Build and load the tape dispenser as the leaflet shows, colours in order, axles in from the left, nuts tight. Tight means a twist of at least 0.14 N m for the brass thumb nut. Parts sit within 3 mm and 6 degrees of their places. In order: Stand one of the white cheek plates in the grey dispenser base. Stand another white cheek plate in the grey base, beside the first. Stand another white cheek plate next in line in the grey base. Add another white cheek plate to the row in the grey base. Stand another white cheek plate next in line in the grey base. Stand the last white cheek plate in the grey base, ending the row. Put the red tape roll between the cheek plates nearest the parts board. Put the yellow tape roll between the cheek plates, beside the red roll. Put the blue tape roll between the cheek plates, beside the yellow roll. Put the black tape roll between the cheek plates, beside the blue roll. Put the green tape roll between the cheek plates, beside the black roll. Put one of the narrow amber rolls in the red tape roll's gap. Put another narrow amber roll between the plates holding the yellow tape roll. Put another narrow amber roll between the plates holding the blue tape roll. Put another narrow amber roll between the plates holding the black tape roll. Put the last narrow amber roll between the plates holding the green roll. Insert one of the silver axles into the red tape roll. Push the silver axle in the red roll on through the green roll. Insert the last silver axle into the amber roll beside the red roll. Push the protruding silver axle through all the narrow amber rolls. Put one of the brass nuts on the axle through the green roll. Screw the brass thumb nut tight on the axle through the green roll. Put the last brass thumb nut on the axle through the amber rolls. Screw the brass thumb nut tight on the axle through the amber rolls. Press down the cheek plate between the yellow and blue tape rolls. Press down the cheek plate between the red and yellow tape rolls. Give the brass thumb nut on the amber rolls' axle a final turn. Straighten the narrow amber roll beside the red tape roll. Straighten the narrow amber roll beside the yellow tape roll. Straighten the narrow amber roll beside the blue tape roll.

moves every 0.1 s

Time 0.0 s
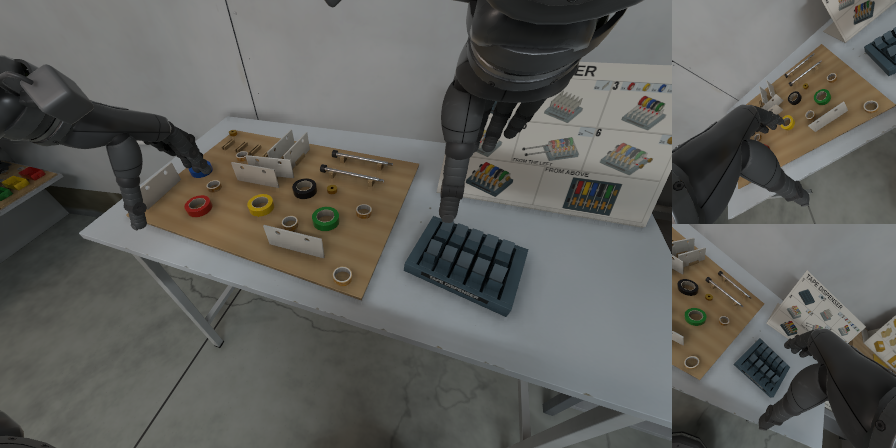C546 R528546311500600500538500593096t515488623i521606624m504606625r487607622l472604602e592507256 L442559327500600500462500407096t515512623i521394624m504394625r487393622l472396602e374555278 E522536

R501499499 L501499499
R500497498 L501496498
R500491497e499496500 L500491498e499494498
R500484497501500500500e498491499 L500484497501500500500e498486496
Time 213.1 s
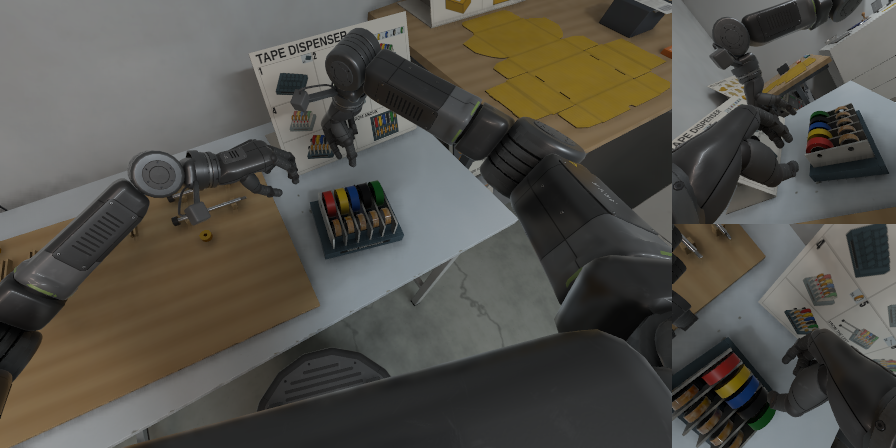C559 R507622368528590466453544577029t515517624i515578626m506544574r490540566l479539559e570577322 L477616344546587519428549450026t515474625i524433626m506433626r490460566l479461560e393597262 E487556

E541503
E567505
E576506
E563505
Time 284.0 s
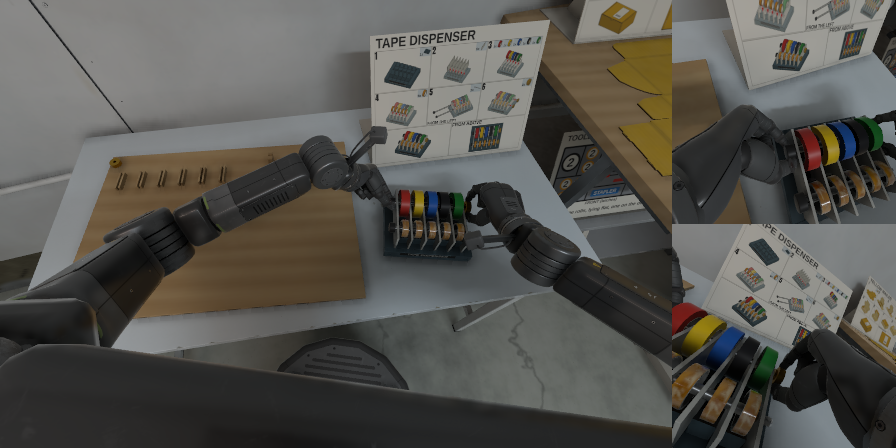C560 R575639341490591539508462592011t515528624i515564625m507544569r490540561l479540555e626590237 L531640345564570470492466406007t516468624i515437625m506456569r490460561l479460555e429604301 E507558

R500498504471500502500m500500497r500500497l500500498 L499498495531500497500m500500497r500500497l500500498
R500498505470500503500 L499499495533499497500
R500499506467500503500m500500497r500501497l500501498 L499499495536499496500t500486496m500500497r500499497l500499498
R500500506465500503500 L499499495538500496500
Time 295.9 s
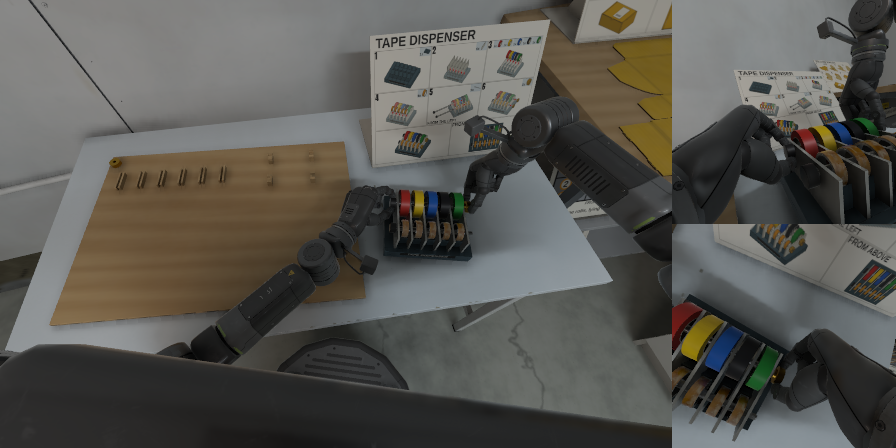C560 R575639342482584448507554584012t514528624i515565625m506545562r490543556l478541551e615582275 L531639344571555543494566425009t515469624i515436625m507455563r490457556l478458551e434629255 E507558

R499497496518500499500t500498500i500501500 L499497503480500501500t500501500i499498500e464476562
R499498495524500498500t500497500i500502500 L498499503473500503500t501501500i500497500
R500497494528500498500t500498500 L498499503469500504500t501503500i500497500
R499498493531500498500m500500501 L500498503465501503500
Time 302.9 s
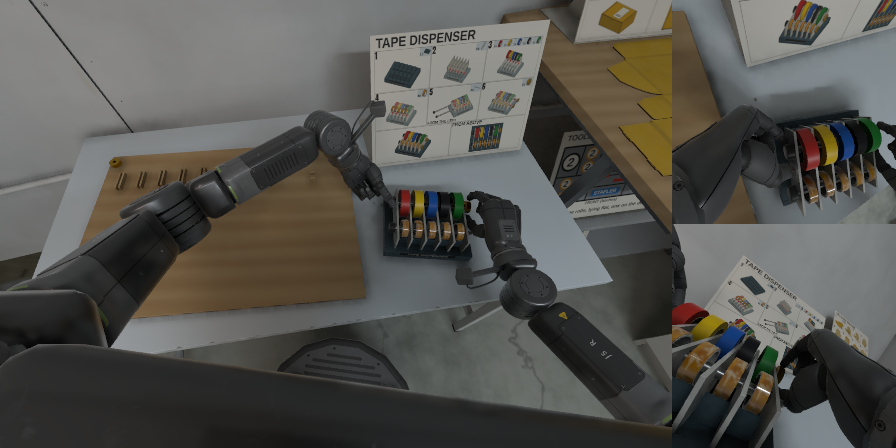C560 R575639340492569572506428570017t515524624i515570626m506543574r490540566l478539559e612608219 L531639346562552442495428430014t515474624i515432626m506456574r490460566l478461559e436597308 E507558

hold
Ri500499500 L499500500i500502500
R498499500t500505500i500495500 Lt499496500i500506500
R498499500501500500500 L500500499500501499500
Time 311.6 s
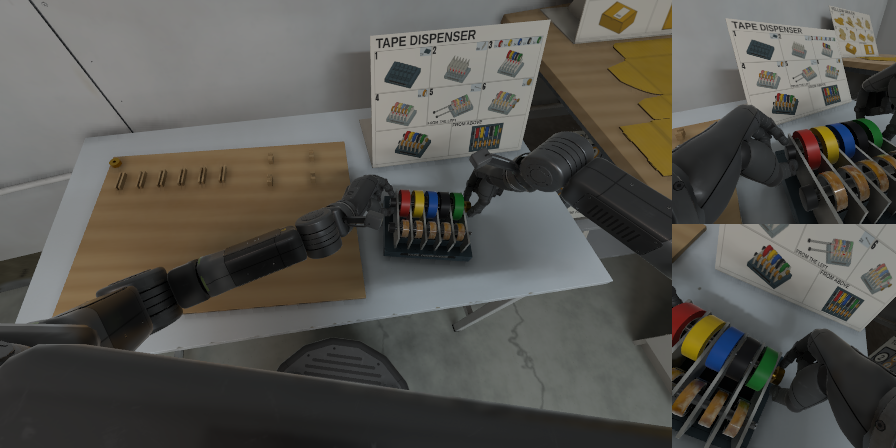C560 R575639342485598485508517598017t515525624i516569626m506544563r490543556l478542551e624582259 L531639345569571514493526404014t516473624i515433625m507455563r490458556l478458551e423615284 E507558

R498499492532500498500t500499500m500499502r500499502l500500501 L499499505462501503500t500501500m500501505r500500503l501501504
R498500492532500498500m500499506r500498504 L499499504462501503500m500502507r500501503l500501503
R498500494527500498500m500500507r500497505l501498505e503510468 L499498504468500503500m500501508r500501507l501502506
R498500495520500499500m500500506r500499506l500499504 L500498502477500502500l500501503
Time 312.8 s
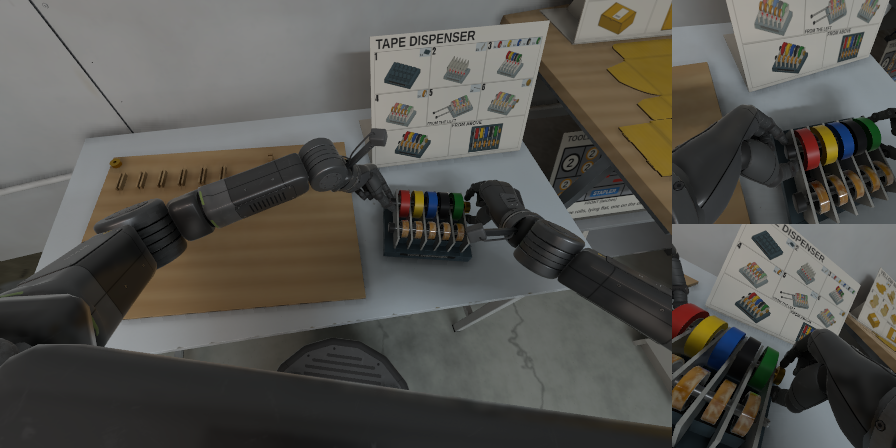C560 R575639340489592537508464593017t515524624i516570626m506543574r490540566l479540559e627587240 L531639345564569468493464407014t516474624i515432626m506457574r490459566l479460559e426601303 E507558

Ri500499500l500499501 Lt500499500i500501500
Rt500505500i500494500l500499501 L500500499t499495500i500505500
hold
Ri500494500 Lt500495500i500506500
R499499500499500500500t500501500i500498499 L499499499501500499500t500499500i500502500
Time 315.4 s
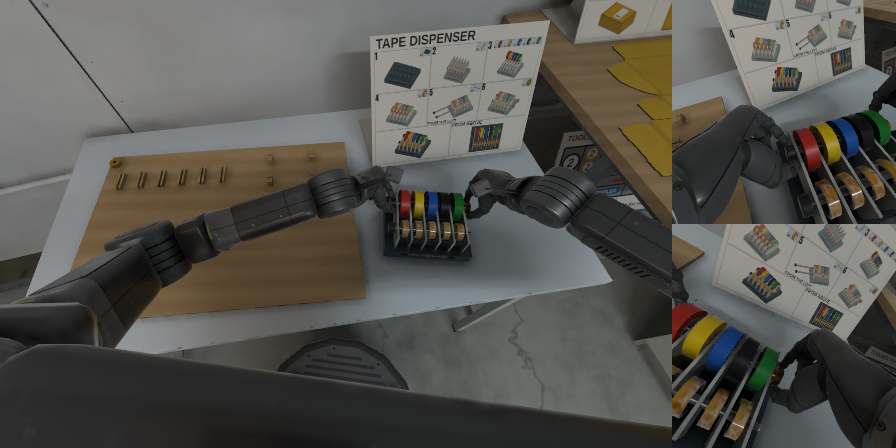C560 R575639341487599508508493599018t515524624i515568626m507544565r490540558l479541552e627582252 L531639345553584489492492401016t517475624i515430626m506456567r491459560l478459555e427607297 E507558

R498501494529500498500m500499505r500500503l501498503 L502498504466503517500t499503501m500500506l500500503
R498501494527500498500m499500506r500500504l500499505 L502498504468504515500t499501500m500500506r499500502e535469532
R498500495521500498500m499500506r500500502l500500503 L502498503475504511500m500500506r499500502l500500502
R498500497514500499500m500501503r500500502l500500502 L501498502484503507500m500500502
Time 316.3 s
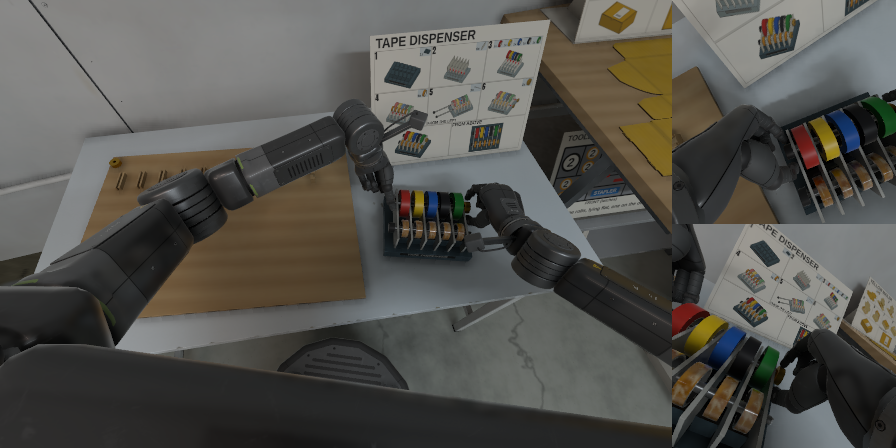C560 R575639340489589544508457590018t515523624i515570626m506543574r490540565l478539559e627589237 L532639345534579449493448415019t515477624i515429626m507457574r490460565l478460559e443593311 E507558

Rr500501501
Ll501500501
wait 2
R498499500t500505500i500494500 L499500498t500496500i500507499
R498499500501500499500 L500500498500500501500
R498499499i500493500 Li500506500
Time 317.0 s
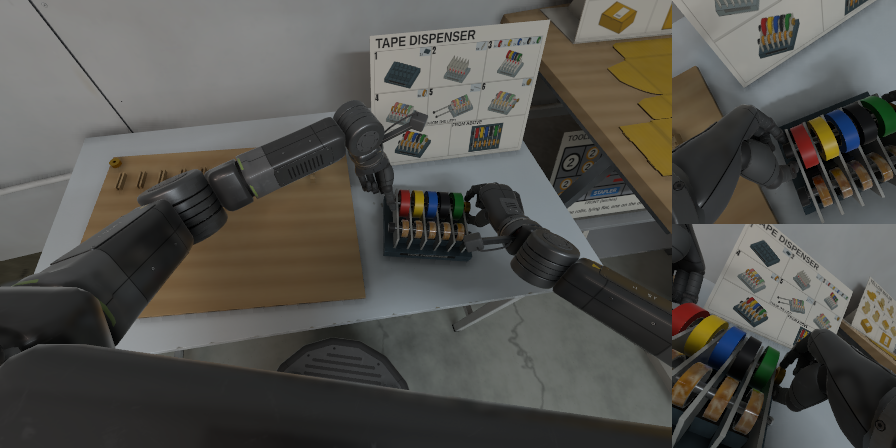C560 R574639340490589544507456590012t515527624i515566626m506543574r490540566l478539559e626590237 L532640345533579449493448415014t516474624i515434625m507457574r490460566l479460560e444594311 E507558

Rt500501500 L500498499500500500500t499497500i500504500
Rt501513496i502485495m500500499r500500499 Lt500497500i500499500
Rt503527490i505472488m500500497r500500497l501501498
Rt504535484i507465482 Lt500496501
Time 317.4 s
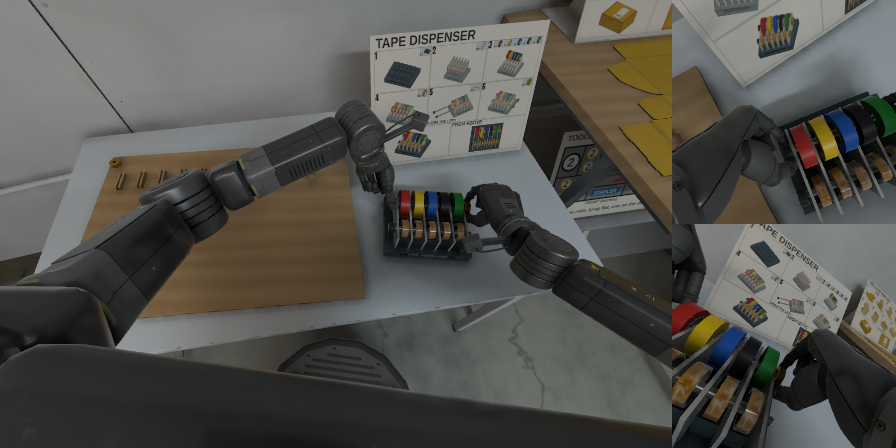C560 R574639340490589545507456589009t515529624i515563625m506543573r490540565l479539559e626590237 L532639345533579449493448415010t515471624i515435625m507456575r490460566l479460560e444593311 E507558

Rt504535484i507465482m500500497r500500497l501501497
Rt504535484i507464481m500500497r500500497 Lt500496500
Rm500500497l500500498 Lt500494498i500505499
Rt504533485i507465482m500500497r499500497l500500498 Lt502485495i502515496m500500497r500500497l500500498
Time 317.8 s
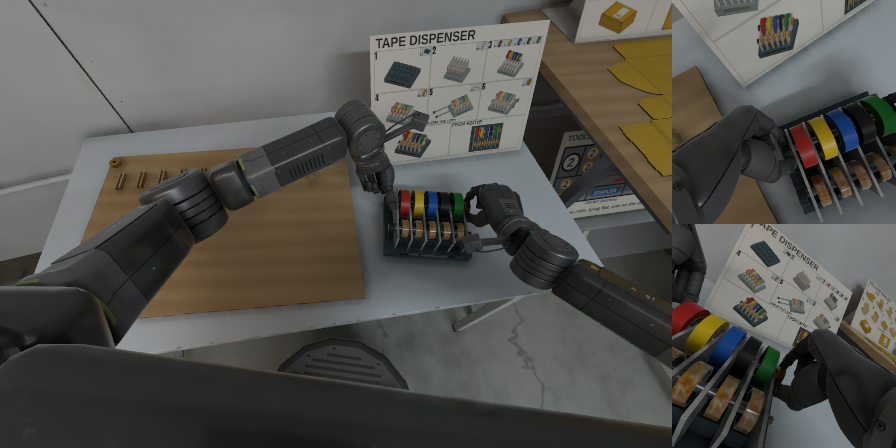C560 R574639340490589545507456589008t515530624i516563625m506544569r491540561l479540555e626590237 L532639345533579449493448415008t515468625i515434625m507456575r490460566l479460560e444593311 E507558

Rt503532487i506467484m500500497l500500498 Lt502483494i503518495
Rt503530488i506468486m500500497r500501497l500501498 Lm500500497r500500497l501500497
Rt503528489i506470487m500500497l500501498 Lm500500497r500500497
Rt503527490i506471488m500500497r500501498l500501498 Lm500500497r500500497l501499498
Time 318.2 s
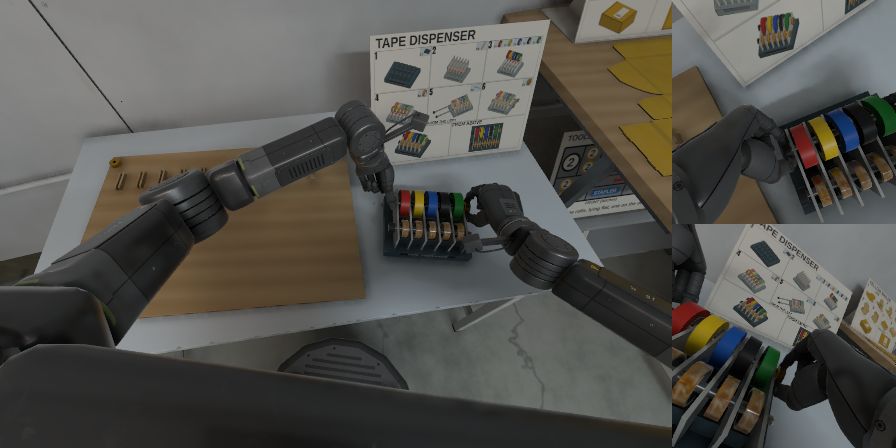C560 R574639340490589545507456590008t515530624i515564626m507544566r490541558l478541553e626590237 L532639345533579449493448415006t515467624i516436625m507456571r490460563l479460557e444593311 E507558

R499498499t502525491i505473489m500501498l500501498 Lt501484494i502517494m500500497r500500497l500500498
Rt502524491i505474489m500501498r499501499
Rt502523492i505474490m500501499 Lt501482494i502519494m500500497r500499497l500500498
Ri505474489r500501499 Li502518494m500500497l500499498
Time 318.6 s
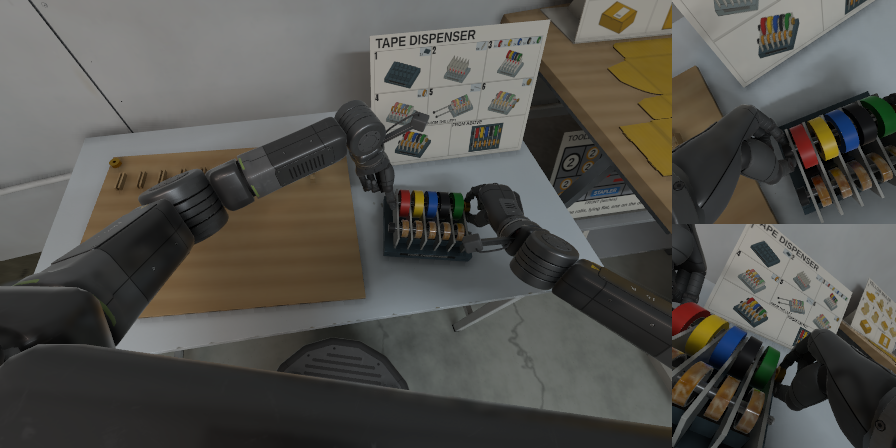C560 R574639340490589545507456590009t515530624i515564626m507545563r490542557l478542551e626590237 L532639345533579449493448415006t515467624i516436625m507456568r490460560l479460554e444593311 E507558

Rt502525490i505472488r500501499 Lt502481494m500500497r500499497l500499498
Lm500500497l500499498
R499498499498500500500t503527489i506471487 L498499499502500500500
R499498500495500500500t503529489i506469486 L498498499505500500500m500499498r500499499
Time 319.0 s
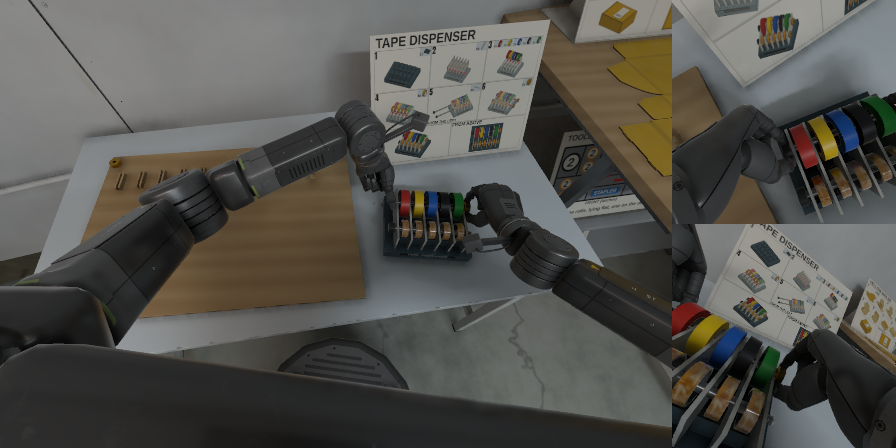C560 R574639340490589544507457590009t515530624i515564626m507545563r490543556l478542551e626590237 L532639345533580449493449414006t515467624i515436625m507456564r490459557l478459552e443594311 E507558

R499498501489500501500t503530488i506468485e505486515 L498498498510500499500
R500498502483500501500 L498498497517500498500
R500497502481500501500t503529488i506469486 L498498496519500498500t502484495i503517494r499499499l500499499
R499498501485500501500 L499498497515500499500t501483494i503519493
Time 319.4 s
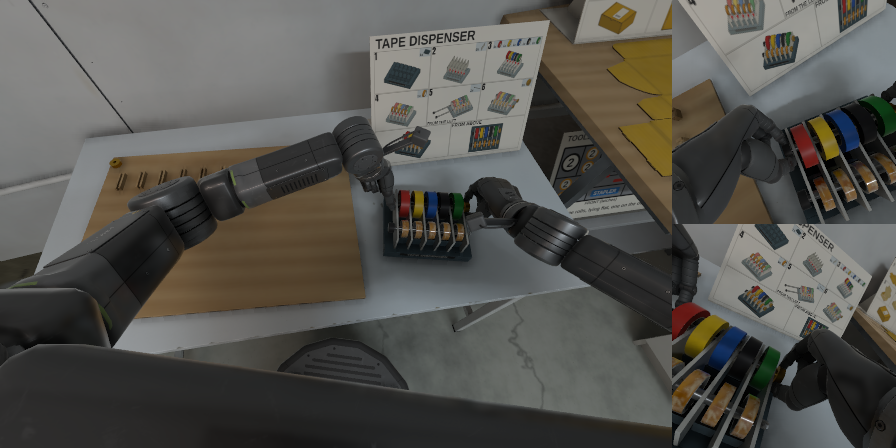C560 R574639341489596525508476597009t515530624i516563625m507545563r490543556l478542551e628584245 L532639345535588466492467406006t516466624i515435625m507455563r490458556l478458551e438596309 E507558

R499498500491499501500t502528489i505470487 L499499498508500499500t500485495i503518494
L499500498503500500500t501481493i504521492
R499498499499500500500 Lt501477491i505524490
Ri505471487 Lt501474489i505528488
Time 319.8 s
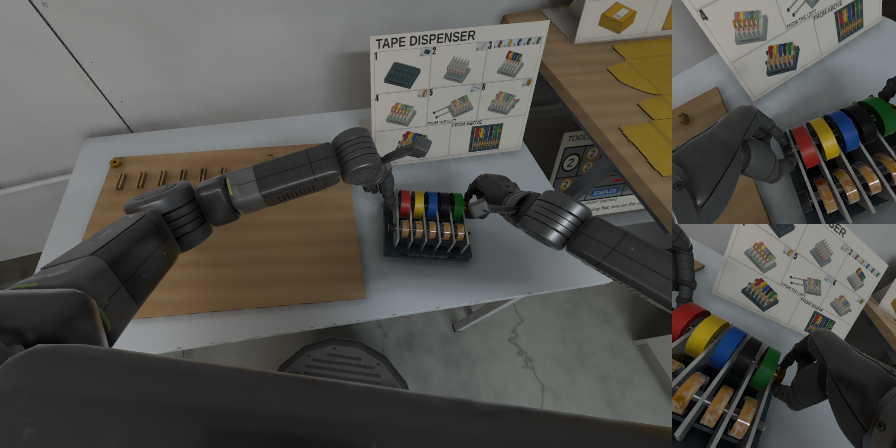C560 R574639341488598517508484598009t515530624i516563626m507545563r490543556l478542551e628583247 L532639345535590473492474404006t517466624i517436625m507455563r489457556l478458551e437597308 E507558

Lt501471487i504531485
Rt503527490i505472488 Lt501468485i503534483
R499499499 L500501499t503467484i506535482
R499499499498500500500 L499501498501500500500t503467484
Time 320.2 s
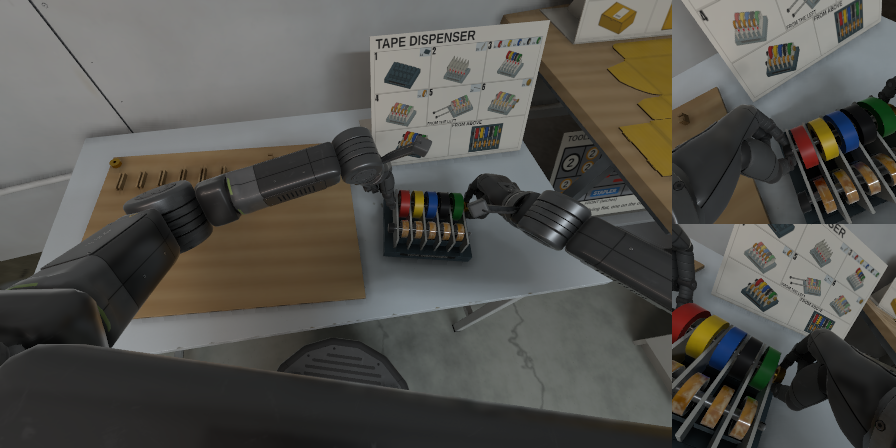C560 R574639341488598517508483598009t515530624i515563625m507545563r490543556l478542551e628583248 L532639345535590473492474404005t516466624i516436625m507455563r489457556l478458551e437597308 E507558

R499499500495500500500 L499501498504500500500
R499499500493500500500 L499502497507500500500
R499498500492500501500 L499502497508500499500
R499498500493500501500 L498502497507500499500
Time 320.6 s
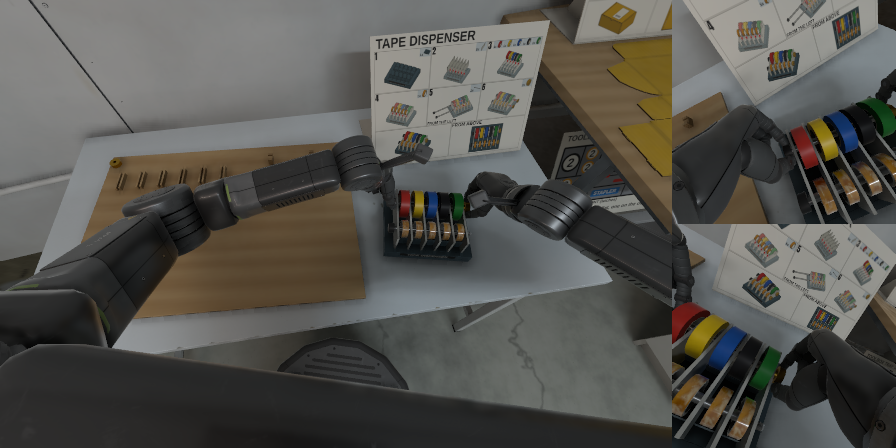C560 R574639341487599509508492599010t515530624i515563625m507545563r490543556l478542551e627582250 L532638345536591481492482402004t516465624i515436625m507455563r489457556l478458551e436598307 E507558

L498502498504500500500
R499499499498500500500
Rt502527490
hold
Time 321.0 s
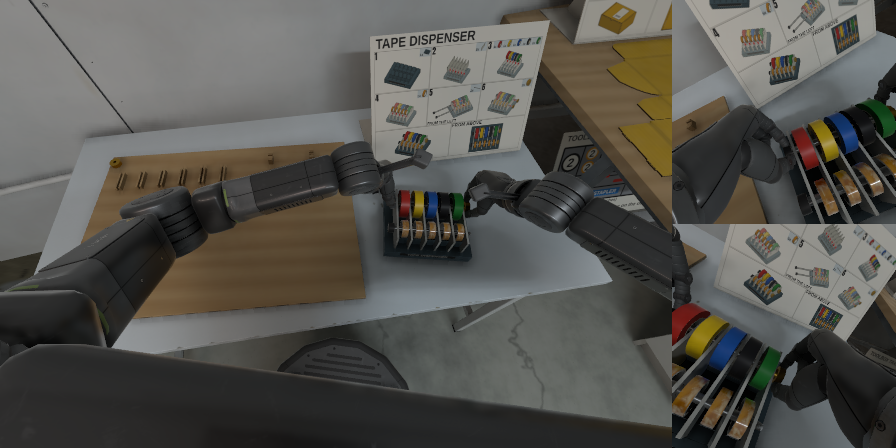C560 R574639341487599506508495600009t515530624i515563625m507545563r490543556l478542551e627581252 L532638345537592484492486401003t516465623i516438624m507455562r489457556l478458551e435598307 E507558

Rt501516495i503483494 Lt501480492i504521492
Rt500503499i500497499 Lt500496499i500504499
Rt500499500i500501500 Lt500501500i500499500
Rt500498500i500501500 Lt500501500i499499500
Rt500498500i500501500 Lt500501500i500499500
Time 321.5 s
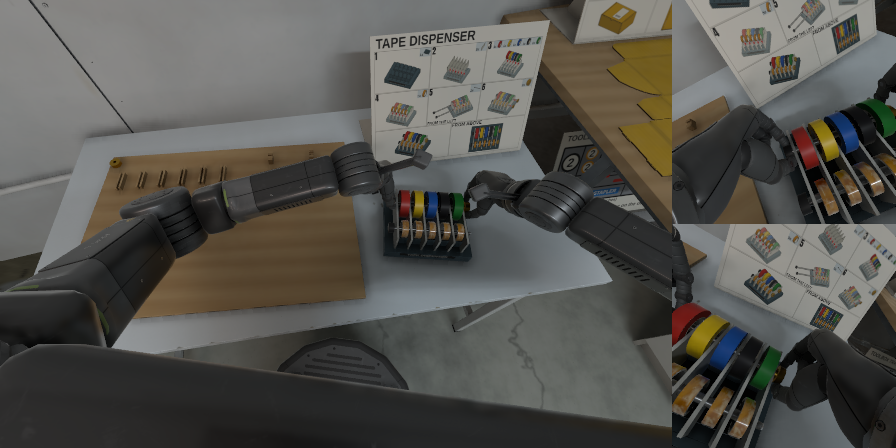C560 R574639341487599505508496600012t515528624i515567626m507545563r490543556l478542551e627581252 L532638345536592484492486401007t516468624i516435625m507455563r489457556l478458551e435598307 E507558

Rt500497500i500501500 Lt500501500i500499500
Rt500495500i500505499m500499503r500499502l500499502 Lt499509500i500493500m500501503r500501502l501502502
Rm500500504r500499504 Lt499511500i500491500m500501506r500501503l500501503
Ri500503500m500500506r500497505l501498505 Lr500502507l500501504
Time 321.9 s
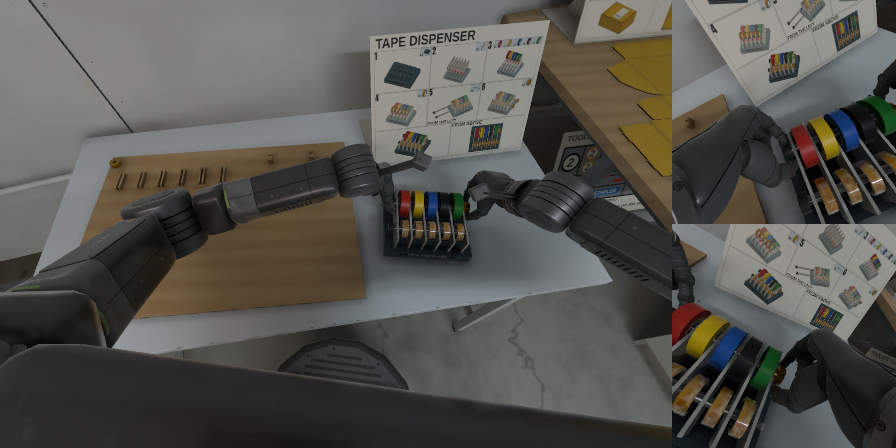C560 R574639340487599505508496600019t515524624i515571625m507544565r490542558l478541552e627581252 L532639344536592484492486401017t515475624i515429625m507456565r490458557l478459552e435598307 E507558

Rm500500506r500499506l500499503 Lt500503500i500499500m499500506l501503504
Rm500500506r500500504l501498504 Li500502500m499500506r500500503l501502504
Ri500499500m500499504r500501503l501498503 Lr500500502l501501504
Rm500499503r500500502l501499503 Lr500500502
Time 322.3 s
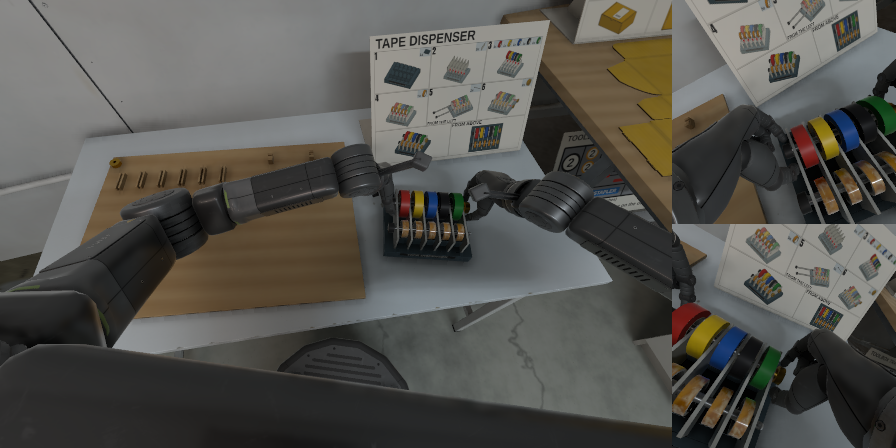C560 R574639341487599505508496600020t515523624i515572626m507544572r490541564l479539557e627581252 L532639344536592484492486401021t515478624i516428625m506457573r490459563l478461557e435598307 E507558

Rr500500502 Lm500500501
Lr500500502l500500501
Rr500500501l500500501
Lm500500501
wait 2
Ri500498499 Li500499500
R499498499501500499500t501505500i501494499m500501499r500500499l500501499 L499498500t500493499i500506499m500500499
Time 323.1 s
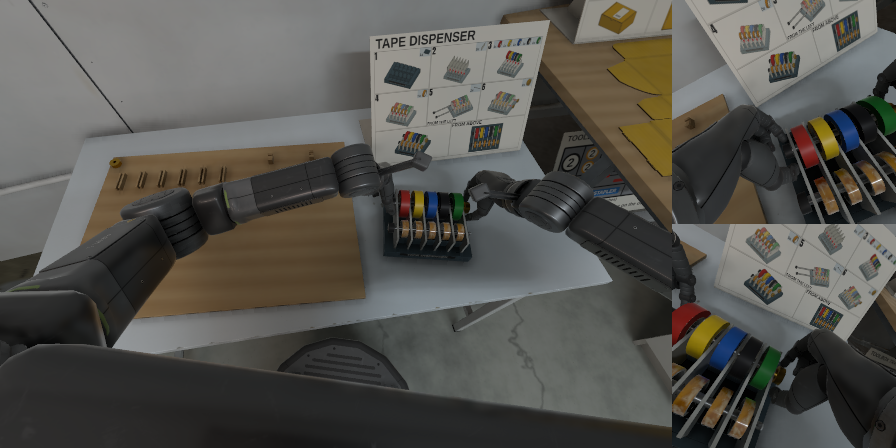C560 R574639341487599505508496600019t515523624i515570625m507543574r490541566l479539559e627581252 L532639345536592484492486401021t515478624i516428625m506457574r490460566l478461559e435598307 E507558

R499498498505500499500t500501500i500499500m499501501r500499500l500501500 L499498500496500500500t500499500i500501500m500499500
R500498497510500499500t501504500i501496500m499500500 L499499501490500501500t500494499i500506499
R500500496518500499500t500498500i500502500m500500501r500500501 L499500503482500501500t501485497i501514497m500500497r500500497l501499498
R499500496525500499500 L500501505475500502500t500499500i500501500m500500501r500500501l501500500e516487511
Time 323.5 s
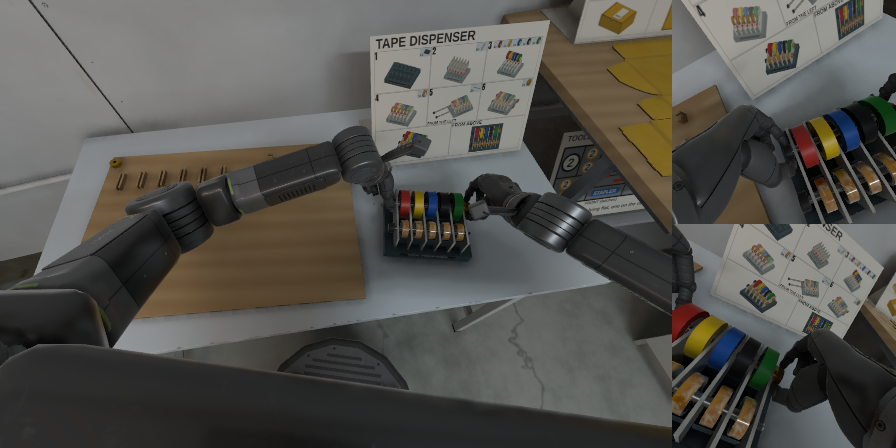C560 R575639340488596524508477597015t515525624i516568625m506543574r490540566l478539559e628583247 L532639345535588467492467406008t516469623i516436624m506456572r490460564l479461558e438597308 E507558

R498501494523500499500 L500500504476500502500t499506501i499495501m500500501r500500501e517487511
R498500495517500499500 L500499502483500501500t499509502i499493502
R498500498510500499500 L499499501491500500500t500506501i499496501
R498499499 L499499500497500500500t501502500i500499500
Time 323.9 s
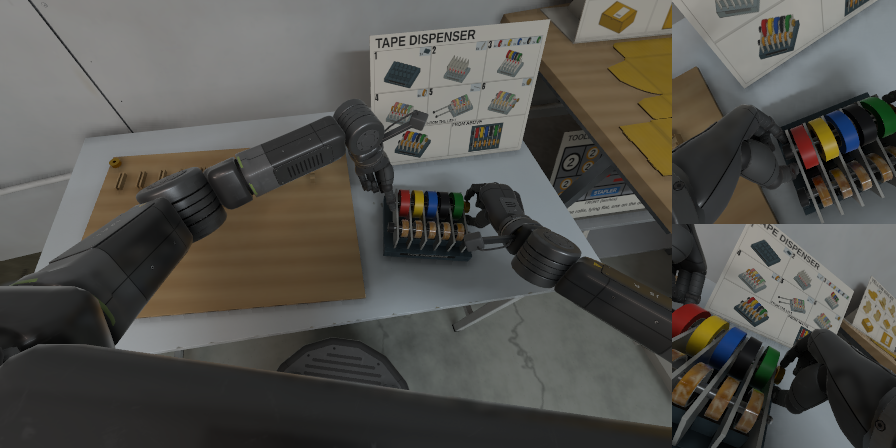C560 R574639340490589544508457590018t515524624i516570625m507544574r490540566l478540559e627588238 L532639345533579449493448415020t515478625i515429626m506456574r490460566l479461559e443593311 E507558

L499499499
R499499499501500500500 Lt500499500
hold
hold
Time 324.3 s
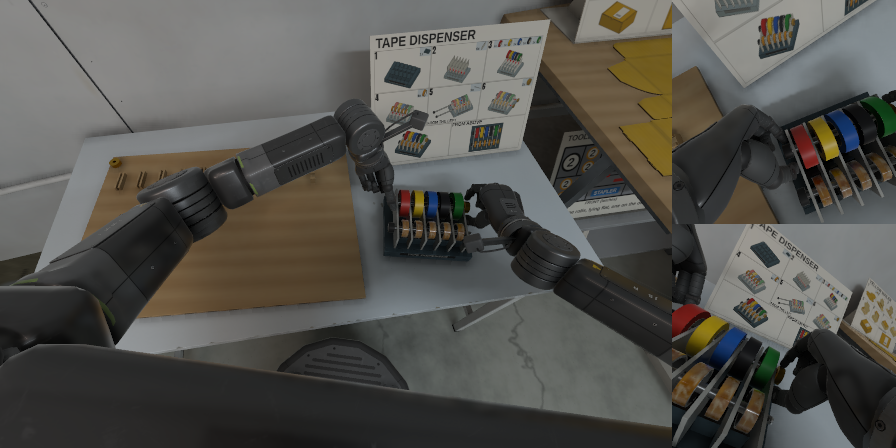C560 R574639340490589544508456590018t515524624i516570625m507544574r490540566l478540559e627589237 L532639345533579449493448415019t515477624i515430625m506456574r490460566l479461559e443593311 E507558

hold
hold
hold
R499499501
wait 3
R499500498t500503500i499498500 L499500499t500496500i500503500
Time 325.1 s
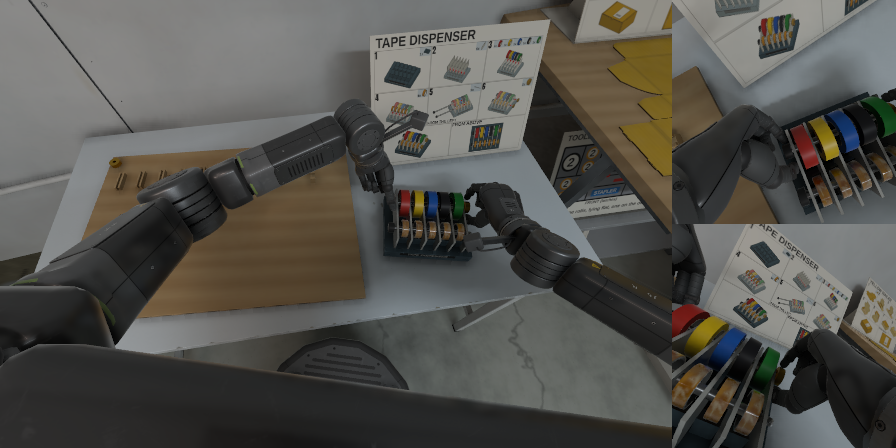C560 R574639340489589544508456590018t515524624i516570625m507544574r490540566l478540559e627589237 L532639345533579449493448415019t515477624i515430625m506456574r490460566l479461559e443593311 E507558

R499501498500500499500t500509500i500493500e501497502 Lt500495500i500504500
Rt500503500i500498500e501497502 Lt500495500
Rt501513497i502488497m500500498r500500498l501500498 Lt500495500i500504500
Rt503525491i504475491m500500497r500500497 Lt500496500i500504500
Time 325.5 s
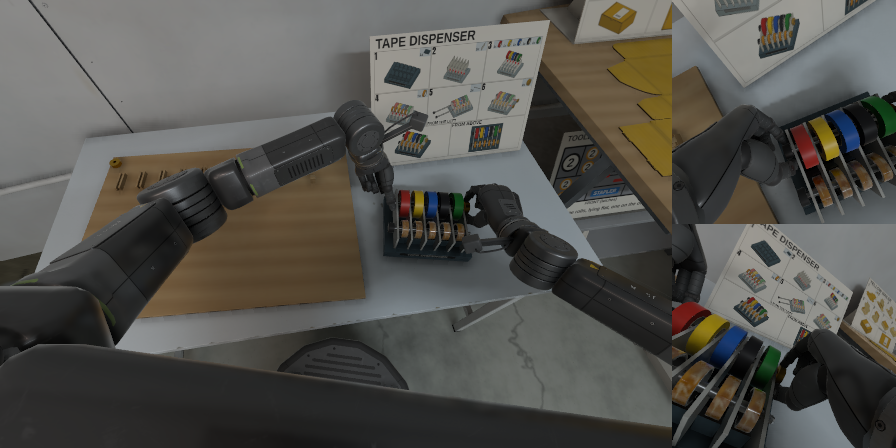C560 R574640340490589544507456590011t515529624i516567625m507544574r490540566l479540559e627589238 L532640345533579449493448415011t515471624i516434625m506456574r490460566l479461559e443593311 E507558

Rt504533485i505467485m500500497r500500497l501500497 Lt500496500i500504500
Rm500500497r500500497 Lt499500500i499500500
Rt503533485i505466484m500500497r500500497l500500498 Lt501487496i502513496m500500499r500500499l500500499
Rt503532486m500500497r500500497l500500498 Lt503473489i504526489m500500497r500500497l500500498
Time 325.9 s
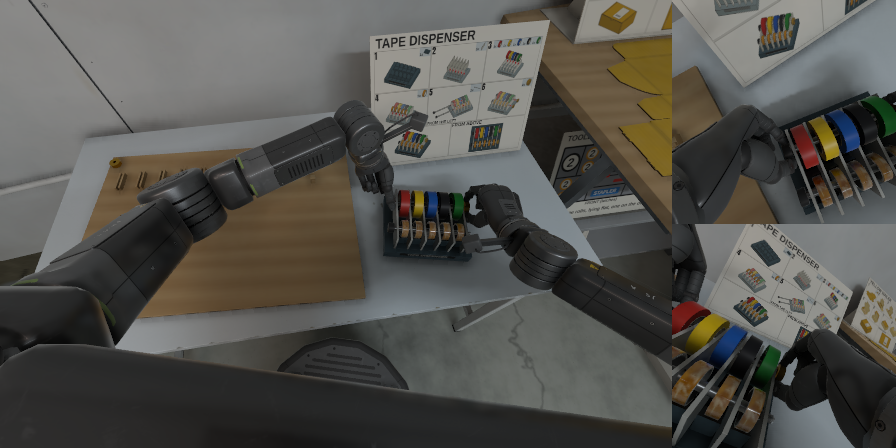C560 R574640340490589544507456590008t516532623i517565625m507544570r490540562l479540556e627589238 L532640345533579449493448415008t515469624i515436625m506456574r490460566l479461559e443593311 E507558

Rm500500497r500500497l500500498 Lt505464483i507535483l501500497
Rm500500497r500500497l500501498 Lm500500497r500500497
Lm500500497r500500497l501499497
Rm500500497r500501498l500501498 Lm500500497
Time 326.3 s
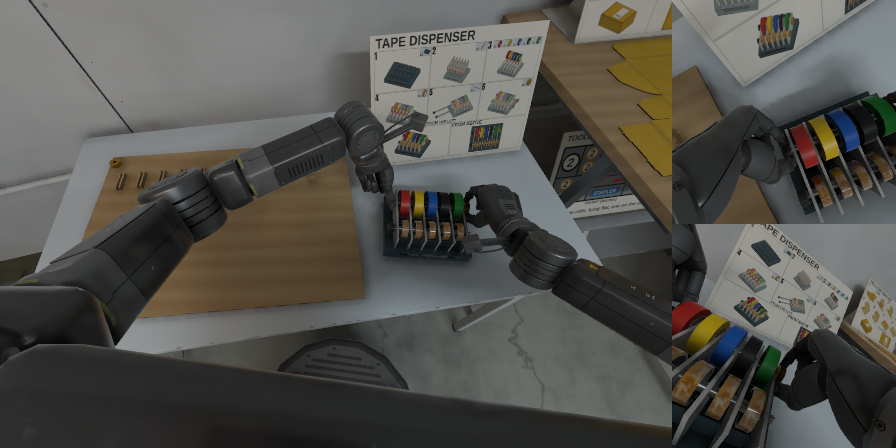C560 R574640340490589544507456590008t516531623i516565625m507544566r490540559l479540553e627589238 L532640345533579449493448415005t515467624i515437625m506456570r490460562l479461556e443593311 E507558

Lm500500497r500500497l500500498
Lm500500497r500499497l500500498
Rm500501498r499501499l500501499 L499498500
Lm500500497r500499498l500499498
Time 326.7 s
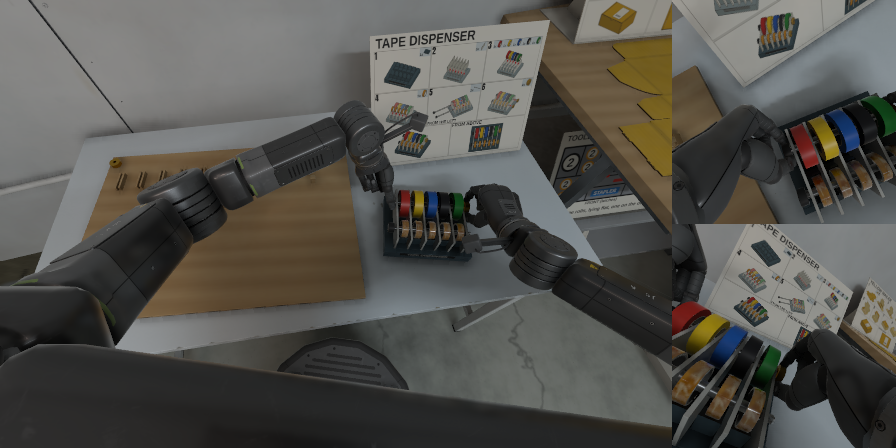C560 R574640340490589544507456590008t516531623i516565625m507544563r490541557l478541552e627589238 L532640345533579449493448415005t515467624i515437625m506456567r490459559l479460553e443593311 E507558

hold
Rt504532485r500501499l500500499 Lm500500497r500499498
hold
R499498500498500500500 L499498500502500500500m500499498r500499499l500499499
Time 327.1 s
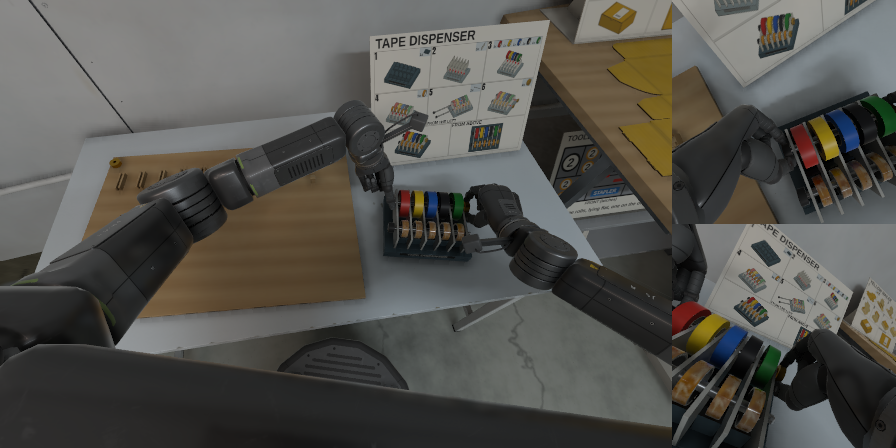C560 R574640340490589544507456590008t516532623i516565625m507545562r490542556l478542551e627589238 L532639345533579449493448415005t515467624i515437625m506456563r490458557l479460552e443593311 E507558

R499498500496500500500 L499498500504500500500
R499498501491500501500 L498498499509500499500
R499498502486500501500 L498498498515500499500
R499497502484500501500 L498498497516500499500
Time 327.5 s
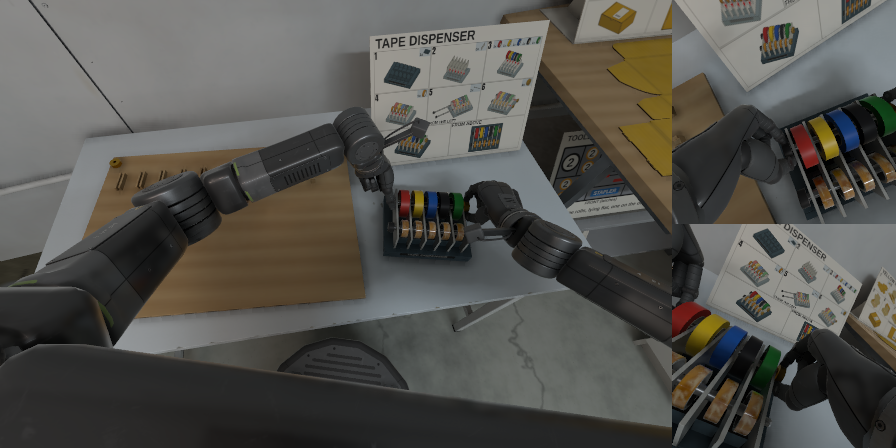C560 R574640340489594533508467594009t516531623i516565625m507545562r490542556l478542551e628586242 L532639345534584459492459409005t516466624i515437625m506455562r490458556l478459551e440594310 E507558

R499498501488500501500 L499498498512500499500
R499498500493500501500 L499499500507499499500t503468484i507536482r499499499
R499499500496500500500
L499498500
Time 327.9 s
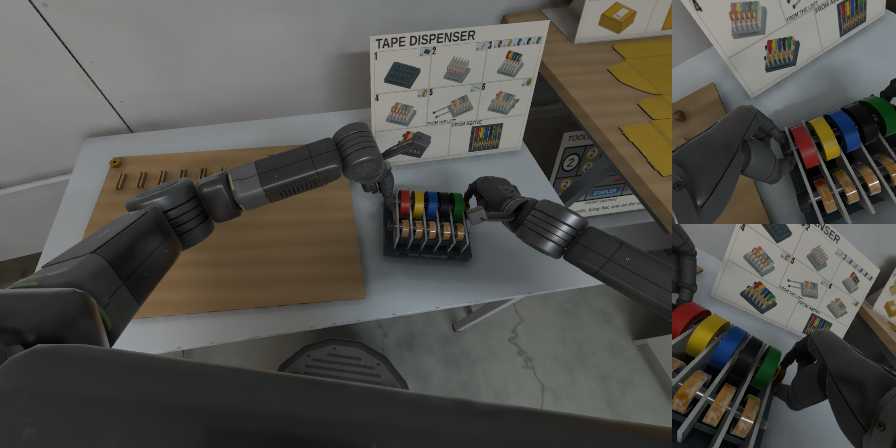C560 R574640340488597522508479597009t516531624i516565625m507545562r490542556l478542551e628583246 L532640345535588469493469405004t516466623i515437625m506455562r490457556l478459551e438596309 E507558

hold
hold
Rt501518494i502482494 Lt501483494i503519493
Rt500501500i500499500 Lt500501500i500501500
Rt500499500i500501500 Li500499500
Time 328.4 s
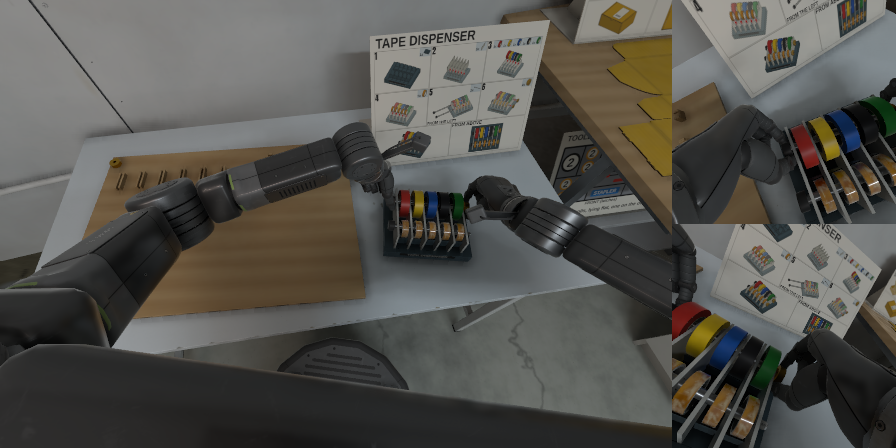C560 R574640340488597522508479597010t515530624i515565625m507545562r490542556l478542551e628583246 L532639345535588469493469405006t516467624i515437625m506455562r489457556l478459551e438596309 E507558

Rt501499500i501502500 Lt500501500i500498500
Rt500499500 Lt500500499i500498500
Rt500498500i500502500 Lt500500499i500498500
Rt500496500i500503500 Lt500508500i500493500m500501504r500501504l500500502
